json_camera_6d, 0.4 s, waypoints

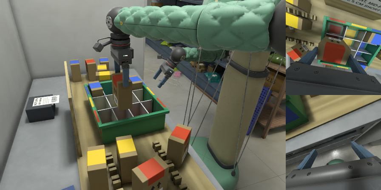R 91 -85 1271, -58 75 32, -17 -50 85, 110. L -82 -66 777, -2 87 50, -38 -47 80, 94. Base. Camera 597, 2 -87 -50
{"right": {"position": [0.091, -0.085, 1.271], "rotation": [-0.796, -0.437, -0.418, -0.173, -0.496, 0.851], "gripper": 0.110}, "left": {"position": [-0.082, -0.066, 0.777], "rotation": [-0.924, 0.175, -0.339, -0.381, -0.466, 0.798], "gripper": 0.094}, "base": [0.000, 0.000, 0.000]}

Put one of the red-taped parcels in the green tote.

{"right": {"position": [0.091, -0.085, 1.271], "rotation": [-0.797, -0.437, -0.417, -0.173, -0.496, 0.851], "gripper": 0.110}, "left": {"position": [-0.084, -0.011, 0.808], "rotation": [-0.925, 0.175, -0.338, -0.381, -0.466, 0.799], "gripper": 0.088}, "base": [0.000, 0.000, 0.000]}
